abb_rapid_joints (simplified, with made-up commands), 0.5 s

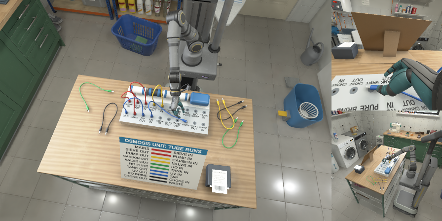R joints 72 31 63 121 -20 -2 38, 543 -27 108, 30 56 -77, 88 -47 0, 18, tips 13 18 105, 13 61 105, 6 37 62. Torso joints 564. Base. Camera 1078 -64 1191, -45 -5 -89, -14 99 2
MoveAbsJ [71.6,30.6,62.9,121.1,-20.0,-2.3,38.0], v10, fine, tool0;
g_MoveTo 17.7;
Set_thumb [12.7,18.4,104.8];
Set_index [12.8,60.6,105.5];
Set_middle [5.7,36.8,62.4];
Set_torso [564.3];
Set_base [0.0,0.0,0.0];

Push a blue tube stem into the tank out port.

MoveAbsJ [69.3,47.5,64.2,112.8,-29.8,5.8,27.3], v150, fine, tool0;
Set_thumb [12.5,18.3,105.0];
Set_index [12.4,60.2,104.7];
Set_middle [5.7,36.9,62.1];
